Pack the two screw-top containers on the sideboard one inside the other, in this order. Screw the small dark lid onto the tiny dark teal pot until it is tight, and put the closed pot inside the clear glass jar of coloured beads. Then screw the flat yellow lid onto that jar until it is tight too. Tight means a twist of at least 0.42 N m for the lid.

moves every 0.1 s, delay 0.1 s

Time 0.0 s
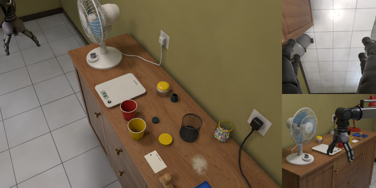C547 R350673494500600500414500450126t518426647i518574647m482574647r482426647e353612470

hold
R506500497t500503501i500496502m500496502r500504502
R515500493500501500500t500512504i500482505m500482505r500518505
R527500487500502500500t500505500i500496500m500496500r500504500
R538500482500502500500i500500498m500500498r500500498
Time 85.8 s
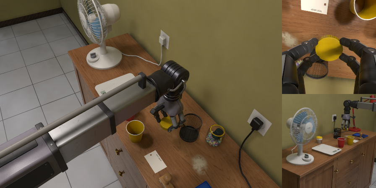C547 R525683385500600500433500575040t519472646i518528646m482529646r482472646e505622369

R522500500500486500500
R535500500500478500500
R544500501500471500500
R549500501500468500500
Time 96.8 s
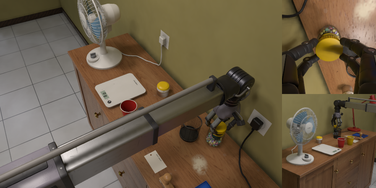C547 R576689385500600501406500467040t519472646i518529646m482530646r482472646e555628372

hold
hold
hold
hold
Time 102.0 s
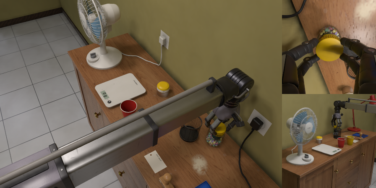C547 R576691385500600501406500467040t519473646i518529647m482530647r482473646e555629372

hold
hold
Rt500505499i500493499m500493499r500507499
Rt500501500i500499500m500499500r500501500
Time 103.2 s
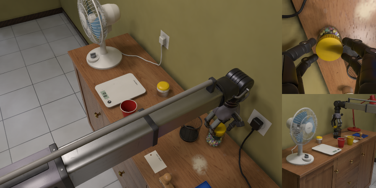C547 R576691385500600501406500467050t519467646i518534647m482535647r482468646e555629372

Rt499499500m500500499
Rr500499500
Rm500499500r500499501
hold
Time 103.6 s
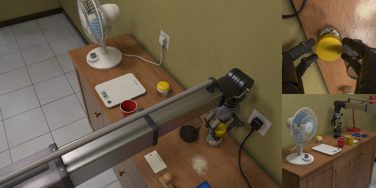C547 R576691385500600501406500467051t518467646i518534647m482534646r482467646e555629372

hold
hold
hold
hold
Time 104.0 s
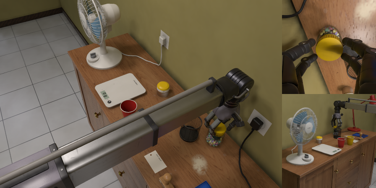C547 R576691385500600501406500467051t518467646i518534647m482534647r482466647e555629372

hold
hold
hold
hold
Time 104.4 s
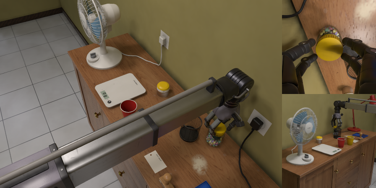C547 R576691385500600501406500467051t518467646i518534647m482534647r482466647e555629372

Rt500501500i500498500m500498500r500502500
Rt500504500i500495500m500494500r500505500
Rr500505500
Rt500505500i500495500m500494500r500506500
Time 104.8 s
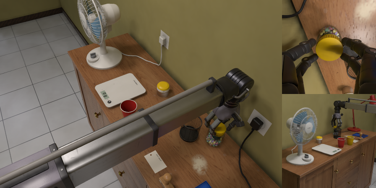C547 R576691385500600501406500467045t518469646i518531647m482531647r482469647e555629372

Rt500500501i500495500m500500499r500502500
Rt500510498i500484496m500483495r500516496
Rt500523492i500466487m500465486r500534487
Rt500535484i500453475m500451475r500548474
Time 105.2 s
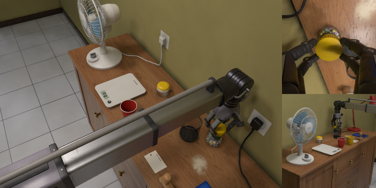C547 R577691385500600501406500467040t518471646i518528646m482528646r482472647e555629372

Ri500454475m500453475r500548473
hold
Rr500547474
hold
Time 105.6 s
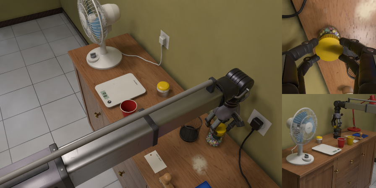C547 R577691385500600501406500467038t519473646i518527646m482527646r482473646e555629372

hold
hold
hold
R500503500
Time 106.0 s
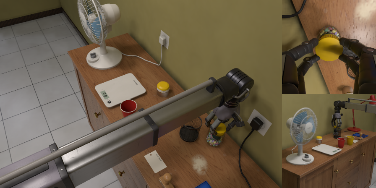C547 R577691385500600501406500467038t519473646i518527646m482527646r482473646e555629372

R500505500
R500505500
hold
hold
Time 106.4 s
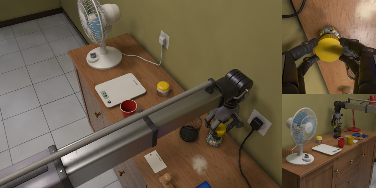C547 R576692385500600501406501467038t519473645i518527645m482527645r482473646e555631372

R502502501
hold
hold
hold
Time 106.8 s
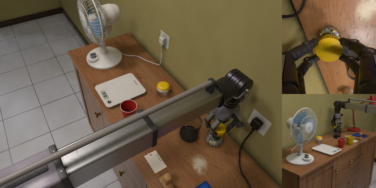C547 R576692385500600501406500467038t519473645i518527645m482527645r482473646e555631373

hold
hold
R501502501500523500500
R501502501500546500500
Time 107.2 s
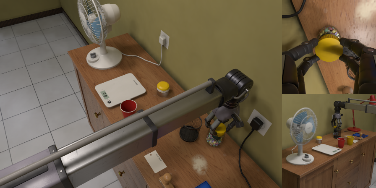C547 R576692385501600501403501477038t519473645i518527645m482527645r482473646e555631373

R501502501500557501500
R502502501500558501500
R502502501501560501500
R501502501501559500500
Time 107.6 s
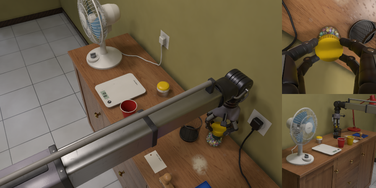C547 R576692385501600500417500555038t519473645i518527646m482527646r482473646e555631373

R501502501500558501500
R501502501500560501500
R501502501501559501500
R501502501501559500500
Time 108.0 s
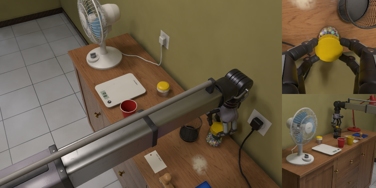C547 R576692385500600500484500599038t519473645i518527646m482527646r482473646e555631373

R501502501500559501500
R501502501500560501500
R501501501501558500500
R501501501501560500500
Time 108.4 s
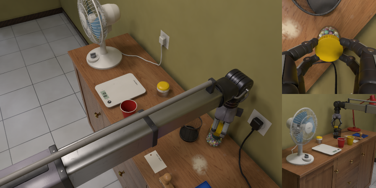C547 R576692385500600500560500580038t519473645i518527646m482527646r482473646e555631373

R501501501501560500500
R501501501500559500500
R501501501500558500500
R501501501500560500500
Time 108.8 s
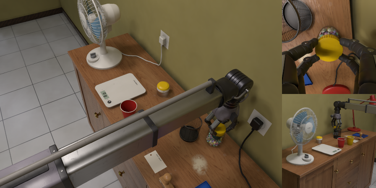C547 R576692385500600500600500509038t519473645i518527646m482527646r482473646e555631373

R501501501501559500500
R501501501501556500500
R501501501500536500500
hold
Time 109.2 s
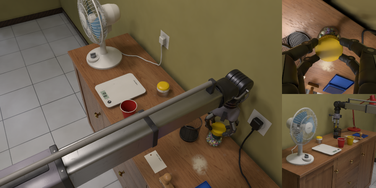C547 R576692386500600501582501442038t519473645i518527646m482527646r482473646e555631372

hold
hold
hold
hold
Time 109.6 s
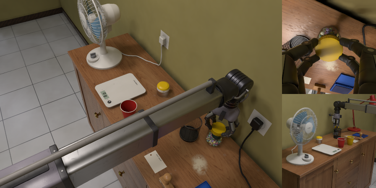C547 R576692386500600500580501440038t519473645i518527646m482527646r482473646e555631373

R501500500
hold
hold
hold
